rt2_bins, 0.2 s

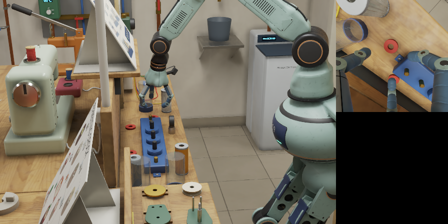R 499 -229 50, 12 -17 -98, -10 98 -19, 73, tips 0 -52 147, 35 20 143, -36 21 144. Base. Camera 603 1614 747, -8 -92 -37, -100 9 -2

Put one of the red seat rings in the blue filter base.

0 128 126 126 132 130 121 143 128 133 126 127 128 127 129 128 127 128 128 128
